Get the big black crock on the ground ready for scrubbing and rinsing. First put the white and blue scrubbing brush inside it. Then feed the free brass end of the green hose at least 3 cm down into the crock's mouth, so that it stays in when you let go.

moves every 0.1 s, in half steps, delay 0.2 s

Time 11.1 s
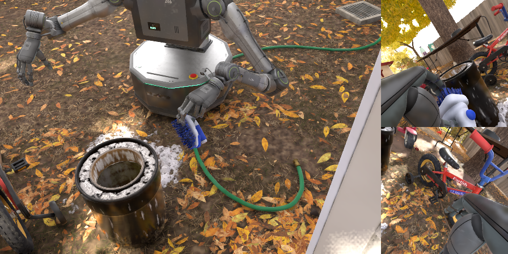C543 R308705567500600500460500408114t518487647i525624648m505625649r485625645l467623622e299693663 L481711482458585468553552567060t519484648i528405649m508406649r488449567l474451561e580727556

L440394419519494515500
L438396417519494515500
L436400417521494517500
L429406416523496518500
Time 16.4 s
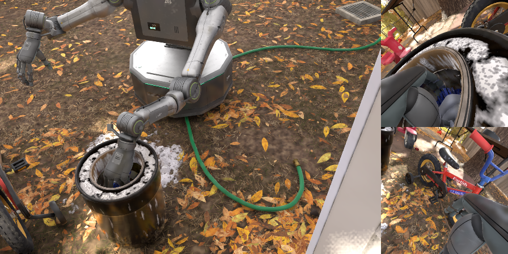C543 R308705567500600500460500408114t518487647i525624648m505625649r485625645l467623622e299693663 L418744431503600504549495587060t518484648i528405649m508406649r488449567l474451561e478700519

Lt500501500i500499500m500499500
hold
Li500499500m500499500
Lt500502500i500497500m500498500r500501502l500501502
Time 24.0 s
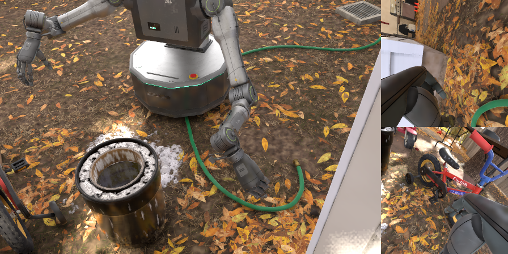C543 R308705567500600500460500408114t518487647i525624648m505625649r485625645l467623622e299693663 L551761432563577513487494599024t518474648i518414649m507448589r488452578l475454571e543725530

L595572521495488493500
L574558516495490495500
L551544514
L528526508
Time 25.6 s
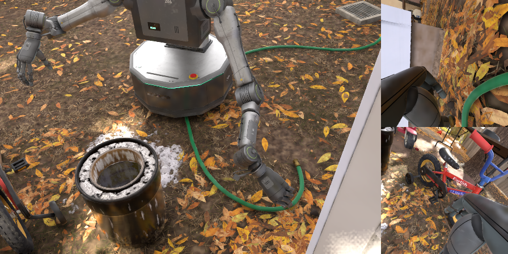C543 R308705567500600500460500408114t518487647i525624648m505625649r485625645l467623622e299693663 L576785437566573517475500597024t518474648i518414649m507448589r488452578l475454571e549729536

L498556500t500497500i500502500
L498542500t500496500i500504500
L500530500t500496500
Lt500496500i500504500
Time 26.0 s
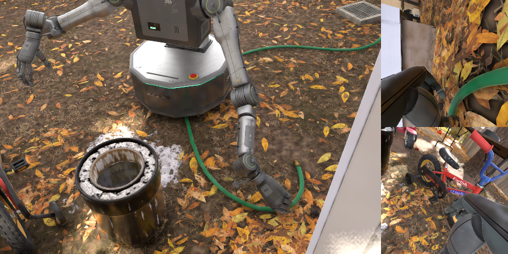C543 R308705567500600500460500408114t518487647i525624648m505625649r485625645l467623622e299693663 L576796437566573517475500597024t518473648i518414649m507448589r488452578l475454571e544729534

Lt500497500i500504500
Lt500497500i500504500
Lt500497500i500504500
Lt500497500i500505500
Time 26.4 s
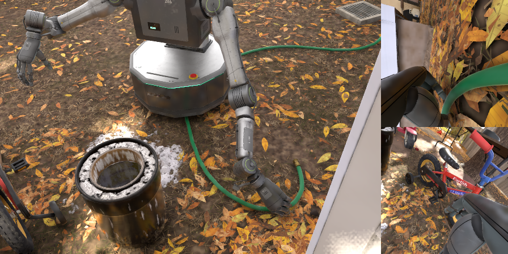C543 R308705567500600500460500408114t518487647i525624648m505625649r485625645l467623622e299693663 L576800437566573517475500597016t518468648i518419649m507449589r488452578l475454571e542728533

Lt500496500i500505500
Li500505500
Lt500497500i500506500
L500500502t500497500i500506500
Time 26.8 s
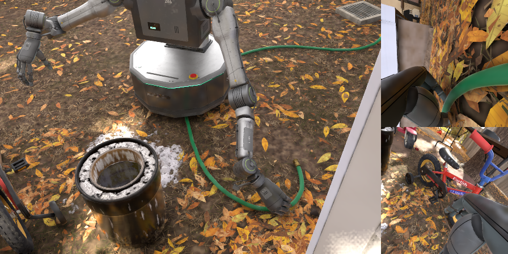C543 R308705567500600500460500408114t518487647i525624648m505625649r485625645l467623622e299693663 L576800437566573517475500597012t518465648i518422650m507449589r488452578l475454571e542728533

Lt500497500i501507499
Lt500496500i501508499
L500496502
L498478502502498500500t500496499i501508498m500500499
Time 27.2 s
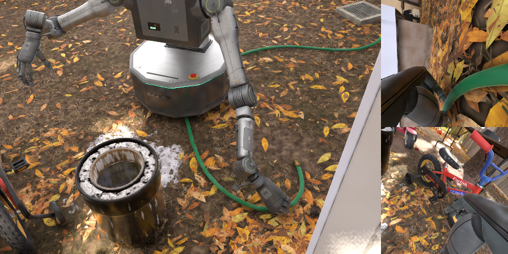C543 R308705567500600500460500408114t518487647i525624648m505625649r485625645l467623622e299693663 L576800437566573517475500597007t518462648i518426650m507448589r488452578l475454571e542728533

L494456503502496498500t501484495i503519494m500500497r500500497l500499498
L484420501503498495500t502473491i505529489m501500496r500500496l501500497
L468396503503502495500t503470489i506532487m501500496l501499497
L451382508504508497500m500500496r500500497l501499497
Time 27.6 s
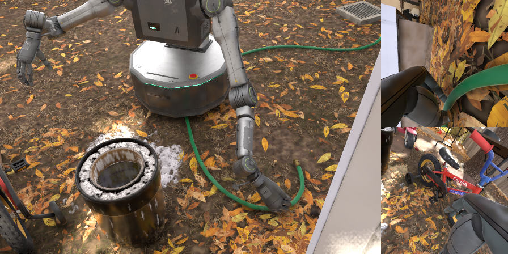C543 R308705567500600500460500408114t518487647i525624648m505625649r485625645l467623622e299693663 L575796437566573518474500597006t518462648i518428650m507448587r488452577l474453570e544729534

L435378511502514500500t503470489m500500496r500500497l501499497
L423378513500520500500m500500496r500500497
L415380514500526502500m500500496r500499497l500500497
L409384515498528502500i506532486m500500496r500499497
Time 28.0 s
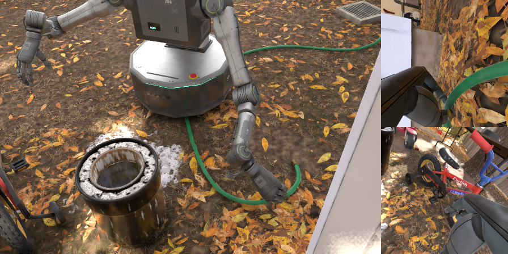C543 R308705567500600500460500408114t518487647i525624648m505625649r485625645l467623622e299693663 L567777438568571515480499598005t518461648i518428650m508448582r488452573l475452566e548731538

L407386515496528503500m500500496r500499497l500500497
L405388514494528503500m500500497r499499497l500499497
L407388513492530503500m500499497
L407388512493530505500r499499498
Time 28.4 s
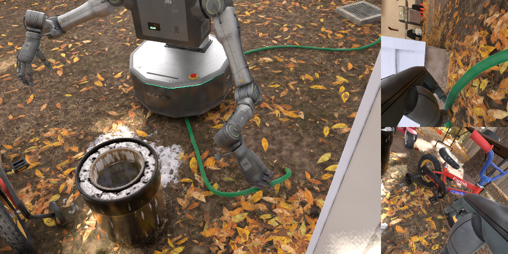C543 R308705567500600500460500408114t518487647i525624648m505625649r485625645l467623622e299693663 L554760440569572504494500600005t518461648i518428650m508448578r489451570l475452563e549733541

L409386513491528506500r500498499l500499499
L409386511491528506500r500498499
L411386511490526504500
L411386511490526504500
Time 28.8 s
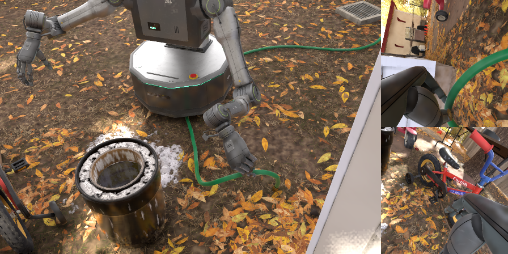C543 R308705567500600500460500408114t518487647i525624648m505625649r485625645l467623622e299693663 L538742442567574489511505599006t519461648i519428650m508447575r488450567l474451561e547733540

L411384513489526506500
L413384512489526506500
L413384512489526506500
L413386512489524506500
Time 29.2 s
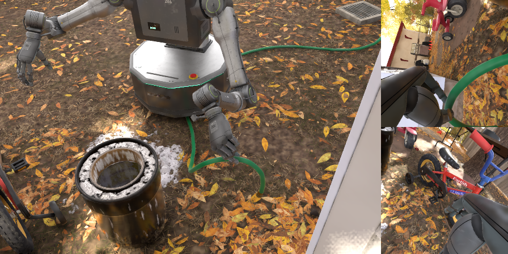C543 R308705567500600500460500408114t518487647i525624648m505625649r485625645l467623622e299693663 L523723443562574474526512596006t519461648i519429650m508447575r488449567l474450561e542731535

L413386512491524506500
L413386512491524506500
L413386514491526506500
L412388517491526506500
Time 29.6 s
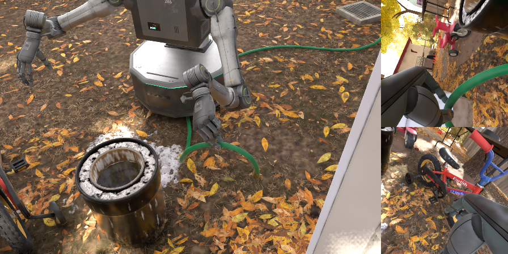C543 R308705567500600500460500408114t518487647i525624648m505625649r485625645l467623622e299693663 L505701445554574459541520589006t519461648i519428650m508447575r488449567l474450561e531724526

L410390517493528505500
L408392517493528505500
L406394520495528505500
L404398522495528505500
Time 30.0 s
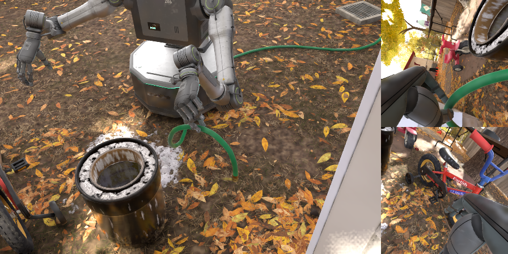C543 R308705567500600500460500408114t518487647i525624648m505625649r485625645l467623622e299693663 L492685447546573449552525582006t519461648i519428650m508447575r488449567l474450561e524717521

L401400525494530503500
L399404525494532503500
L393410528496534503500
L391416530496534501500
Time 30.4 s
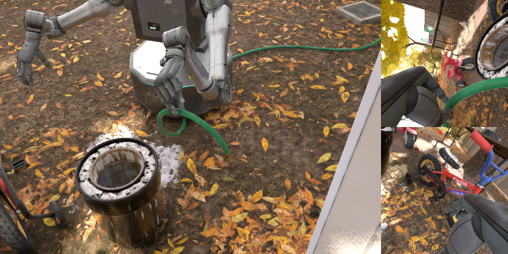C543 R308705567500600500460500408114t518487647i525624648m505625649r485625645l467623622e299693663 L475668450535572440564528572006t519461648i519428650m508447575r488449567l474450561e511707514

L386424533496536501500
L382432536496538501500
L379440538496540501500
L377452541498540500500t502469488
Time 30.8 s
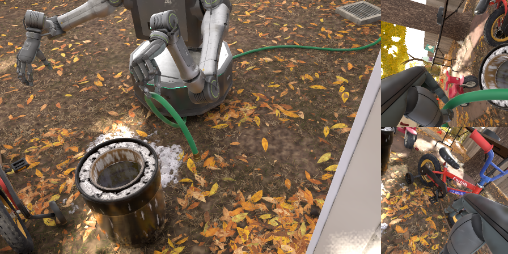C543 R308705567500600500460500408114t518487647i525624648m505625649r485625645l467623622e299693663 L456654454522571433577530557006t519462648i519429650m508447575r488449567l474450561e498697511

L375464541498542500500
L371478544496542503500
L374492545497542505500
L382504544497540507500
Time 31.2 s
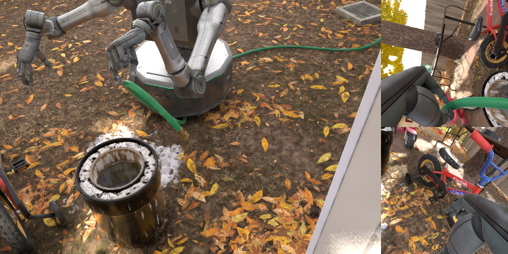C543 R308705567500600500460500408114t518487647i525624648m505625649r485625645l467623622e299693663 L434646461507570429588529537006t519462649i519429650m508447575r488449567l474450561e484691512

L395514540499534508500
L418518530499526508500
L441518522499520508500
L467512512
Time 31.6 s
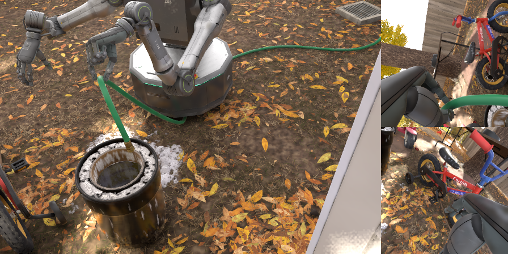C543 R308705567500600500460500408114t518487647i525624648m505625649r485625645l467623622e299693663 L411647469487569429594532514006t519462649i519429650m508447575r488449567l474450561e472693518

hold
hold
hold
hold
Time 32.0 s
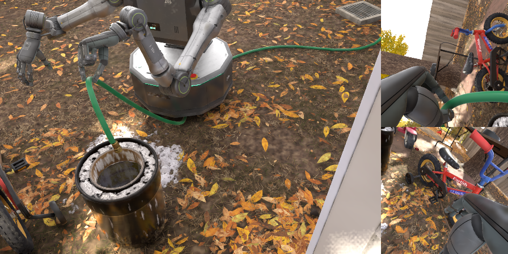C543 R308705567500600500460500408114t518487647i525624648m505625649r485625645l467623622e299693663 L405650472481569430594534508006t519462649i519429650m508447575r488449567l474450561e470695520

hold
L504496499
hold
hold
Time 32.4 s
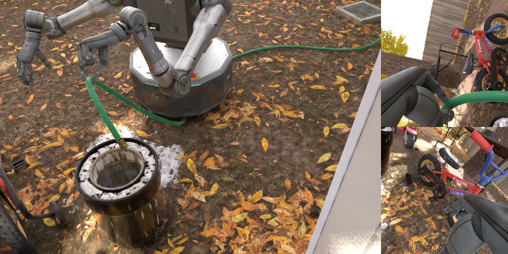C543 R308705567500600500460500408114t518487647i525624648m505625649r485625645l467623622e299693663 L405650472480569430594534507006t519462649i519429650m508447575r488449567l474450561e470695520

hold
hold
hold
hold
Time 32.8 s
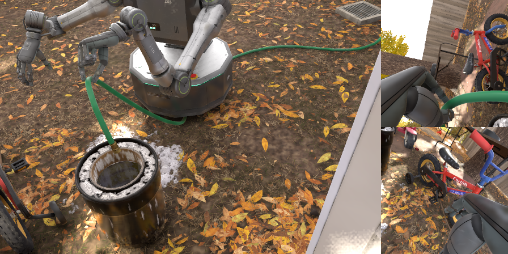C543 R308705567500600500460500408114t518487647i525624648m505625649r485625645l467623622e299693663 L405650472480569430594534507006t519462649i519429650m508447575r488449567l474450561e470695520

hold
hold
hold
hold
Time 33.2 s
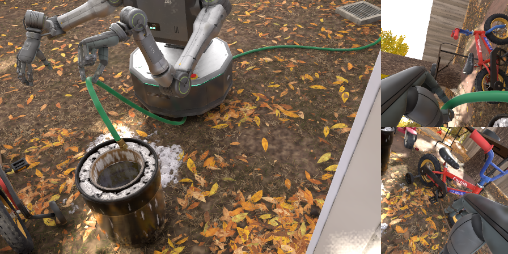C543 R308705567500600500460500408114t518487647i525624648m505625649r485625645l467623622e299693663 L405650472480569430594534507006t519462649i519429650m508447575r488449567l474450561e470695520

hold
hold
hold
hold
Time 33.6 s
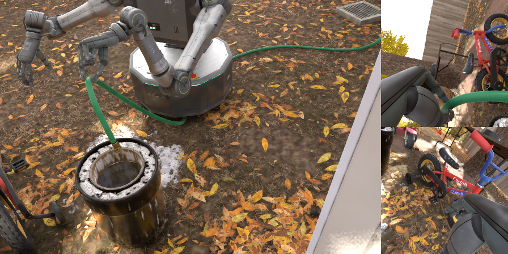C543 R308705567500600500460500408114t518487647i525624648m505625649r485625645l467623622e299693663 L405650472480569430594534507006t519462649i519429650m508447575r488449567l474450561e470695520

hold
hold
hold
hold
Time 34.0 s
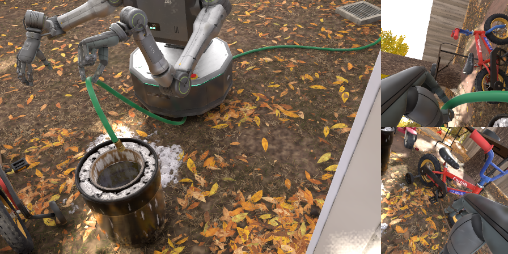C543 R308705567500600500460500408114t518487647i525624648m505625649r485625645l467623622e299693663 L405650472480569430594534507006t519462649i519429650m508447575r488449567l474450561e470695520

hold
hold
hold
hold
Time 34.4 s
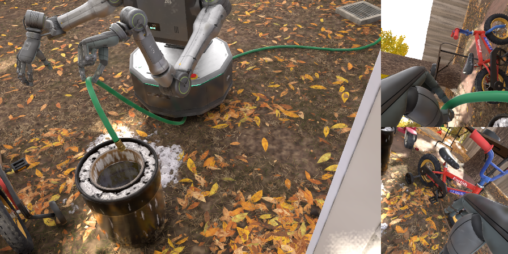C543 R308705567500600500460500408114t518487647i525624648m505625649r485625645l467623622e299693663 L405650472480569430594534507006t519462649i519429650m508447575r488449567l474450561e470695520

hold
hold
hold
hold
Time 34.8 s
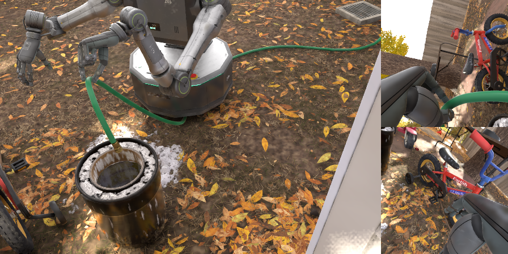C543 R308705567500600500460500408114t518487647i525624648m505625649r485625645l467623622e299693663 L405650472480569430594534507006t519462649i519429650m508447575r488449567l474450561e470695520

hold
hold
hold
hold
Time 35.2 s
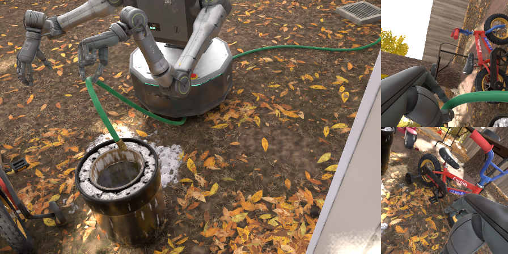C543 R308705567500600500460500408114t518487647i525624648m505625649r485625645l467623622e299693663 L405650472480569430594534507006t519462649i519429650m508447575r488449567l474450561e470695520

hold
hold
hold
hold
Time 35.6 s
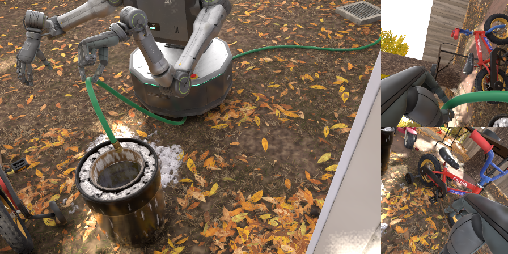C543 R308705567500600500460500408114t518487647i525624648m505625649r485625645l467623622e299693663 L405650472480569430594534507006t519462649i519429650m508447575r488449567l474450561e470695520

hold
hold
hold
hold
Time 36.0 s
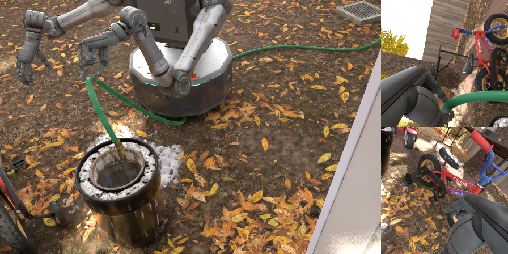C543 R308705567500600500460500408114t518487647i525624648m505625649r485625645l467623622e299693663 L405650472480569430594534507006t519462649i519429650m508447575r488449567l474450561e470695520

L484500503
L466506504
L450528504
L451550498
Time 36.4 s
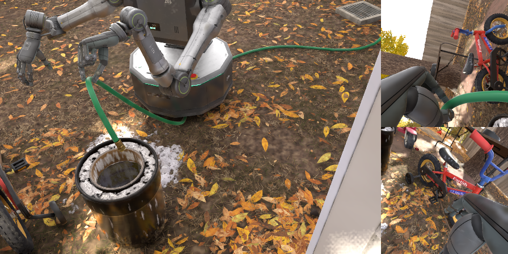C543 R308705567500600500460500408114t518487647i525624648m505625649r485625645l467623622e299693663 L404650472480569430594534507006t519462649i519429650m508447575r488449567l474450561e470695521

L465576488
L486590478
L503596471
L514596465
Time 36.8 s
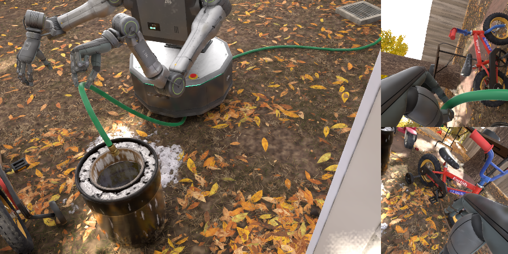C543 R308705567500600500460500408114t518487647i525624648m505625649r485625645l467623622e299693663 L396659471481569430594534508006t519462648i519429650m508447575r488449567l474450561e464703529

L522594462
L526592459
L529592457
L531590456
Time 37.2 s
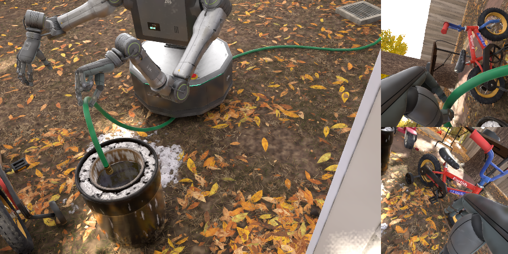C543 R308705567500600500460500408114t518487647i525624648m505625649r485625645l467623622e299693663 L397674466481569430594534508006t519462648i519429650m508447575r488449567l474450561e468712533

L533586456
L533582456
L532574458
L530566461
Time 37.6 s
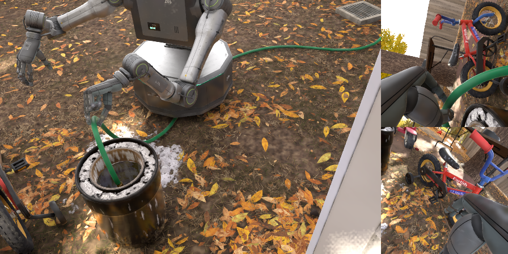C543 R308705567500600500460500408114t518487647i525624648m505625649r485625645l467623622e299693663 L402689458481569430594534508006t519462648i519429650m508447575r488449567l474450561e477721535

L525554467
L520542474
L513524484t501478492i504522491m500500502r500501502l501501502
Lt499495497i501504497m500500505r500503507l501501503
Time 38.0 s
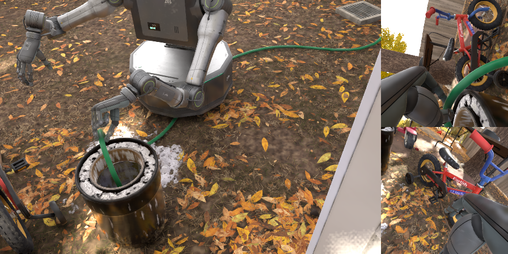C543 R308705567500600500460500408114t518487647i525624648m505625649r485625645l467623622e299693663 L406702452481569430594534508006t519462649i519429650m508447575r488449567l474450561e484725536

Lt499506499i499492499m500503510r500502506l501503508
Lt498508500i498490499m499501510r500502509l500502505
Lt498509501i499492499l500501503
Lt498505501i499495500m500500503l500500502
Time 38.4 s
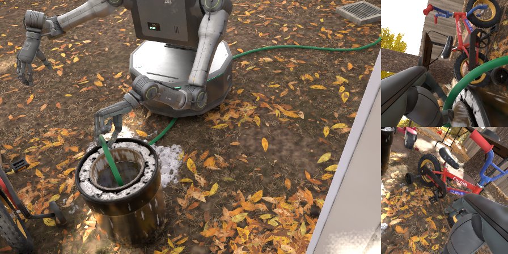C543 R308705567500600500460500408114t518487647i525624648m505625649r485625645l467623622e299693663 L408705449481569430593535508008t520463647i519425650m508448580r488451572l474452564e486726536

Lt500501500i500499500m500500502
Lt500499500i500501500l501500502
Ll501500502
hold
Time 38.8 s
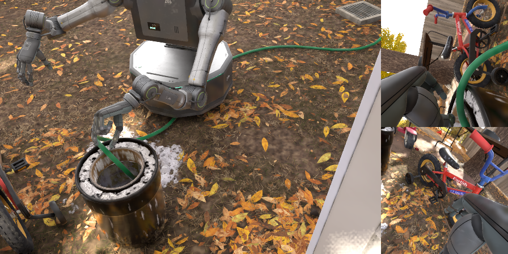C543 R308705567500600500460500408114t518487647i525624648m505625649r485625645l467623622e299693663 L408705449481569430594535508019t518471648i518418649m507449588r488452578l474453569e486726536

hold
hold
hold
hold
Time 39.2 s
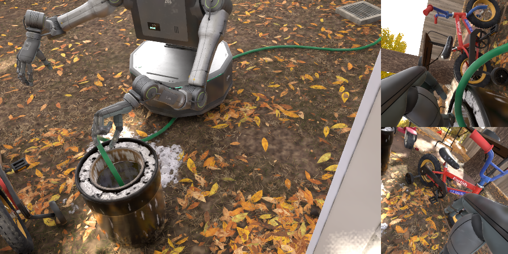C543 R308705567500600500460500408114t518487647i525624648m505625649r485625645l467623622e299693663 L408705449481569430594534508019t518470648i518418649m507448588r488452578l475453570e486726536

hold
hold
hold
hold
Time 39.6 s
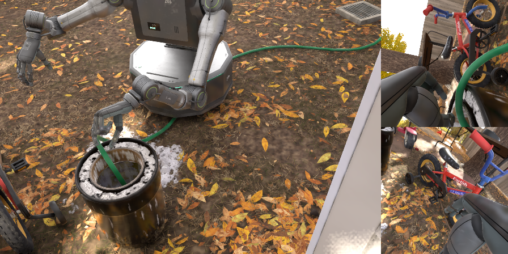C543 R308705567500600500460500408114t518487647i525624648m505625649r485625645l467623622e299693663 L408705449481569430594534508018t518470648i518418649m507448588r488452578l475453570e486726536

hold
L503482508t500502500i500498500
L509462515t500506500i500495500
L519436527t500509500i500492500
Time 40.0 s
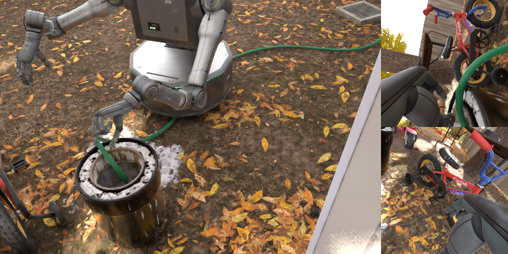C543 R308705567500600500460500408114t518487647i525624648m505625649r485625645l467623622e299693663 L408705449481569430594534508018t518470648i518418649m507448588r488452578l475453570e486726536

L533422537t500511500i500490500
L550412544i499492500
L567414550i500495500
L582420553i500498500
